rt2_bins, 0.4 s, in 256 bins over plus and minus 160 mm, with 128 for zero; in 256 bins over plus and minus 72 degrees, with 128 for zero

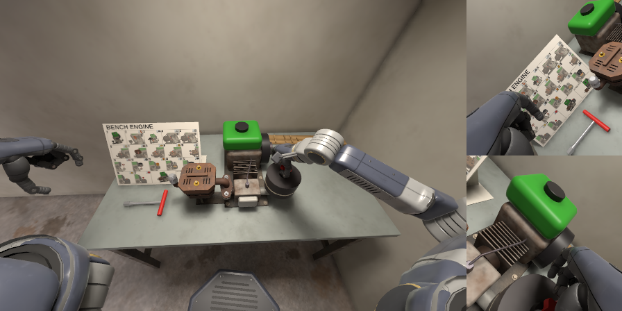R 499 -135 202, -1 0 -100, 94 34 -1, 30, tips 17 16 107, 16 77 107, 6 43 74, -10 40 66, -22 39 60. L 297 435 363, 0 -1 -100, -98 18 0, 44, tips 15 -6 120, 15 -88 122, 7 -44 74, -10 -40 66, -21 -39 59. Base. Head 5 47. Camera 111 8 671, 68 5 -73, 8 -100 0

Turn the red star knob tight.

0 100 117 128 128 128 128 180 126 128 128 128 128 128 128 128 128 128 128 128 128 128 128 127 128 128 128 128 128 137 128 128 128 128 128 128 128 128 128 128 128 128 128 128 128 128 128 128 128 128
